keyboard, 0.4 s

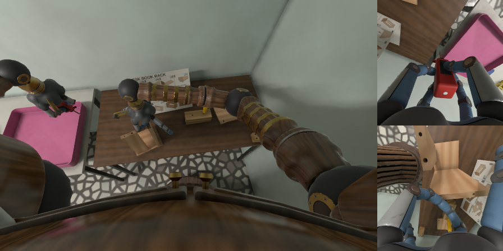R -219 759 372, -1 100 1, 42 0 91, 0, tips 0 -8 156, 144 0 159, -1 7 156, -142 0 161. L -608 661 424, -17 97 20, -10 18 -98, 31, tips 0 25 176, 15 -12 173, -21 -25 176, -34 13 179. Base. Camera 1079, 0 90 43, 100 0 0

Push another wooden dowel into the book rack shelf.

R> r53 z18 thumb 0 -1 0 middle 1 3 1 ring 2 0 1 L> f1 w1 x15
